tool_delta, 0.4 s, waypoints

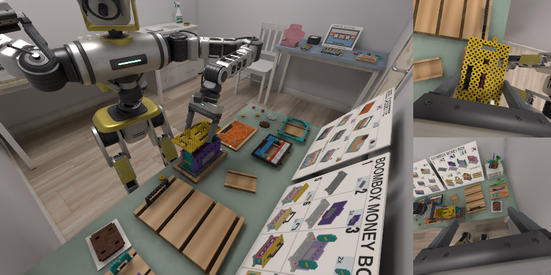R -354 129 359, 59 73 -35, -58 8 -81, 110. L -19 416 528, -26 91 -31, -77 0 63, 89. Base. Camera 1325, 2 64 77, 100 -3 0

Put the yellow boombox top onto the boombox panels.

R500500501 L489483521500500500490 B500500500
